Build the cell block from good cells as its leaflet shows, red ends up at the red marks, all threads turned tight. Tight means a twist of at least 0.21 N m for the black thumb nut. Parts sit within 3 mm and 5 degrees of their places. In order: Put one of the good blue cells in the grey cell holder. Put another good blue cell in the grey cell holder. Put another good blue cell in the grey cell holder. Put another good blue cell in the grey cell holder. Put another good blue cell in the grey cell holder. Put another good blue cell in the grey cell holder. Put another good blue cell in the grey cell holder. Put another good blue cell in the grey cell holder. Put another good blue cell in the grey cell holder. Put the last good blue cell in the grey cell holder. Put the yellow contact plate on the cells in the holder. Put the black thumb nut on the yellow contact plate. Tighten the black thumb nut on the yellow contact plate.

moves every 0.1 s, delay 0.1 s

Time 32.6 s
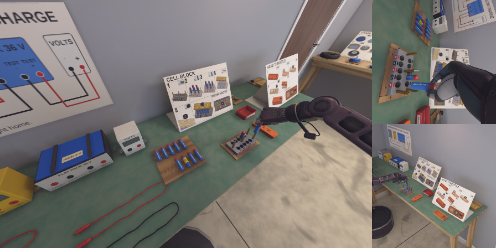C544 R580599348507585552401497517006t513526604i513552605m506538553r491536547l482535543e609563259

R499520499
R500527499503500501500
R499527500
R499521500
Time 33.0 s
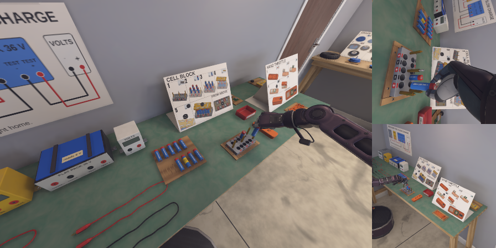C544 R580608348505583555402494517006t513526604i513552605m506538553r491536547l482535543e609568257

R498514499
R498508499
R499504499
R499502500
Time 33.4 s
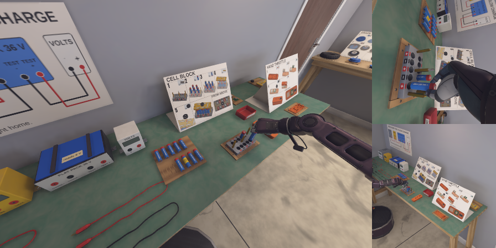C544 R579613348505583555402494517006t513526604i513552605m506538553r491536547l482535543e609570258

hold
hold
R499499499
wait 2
R499500499
R499502499
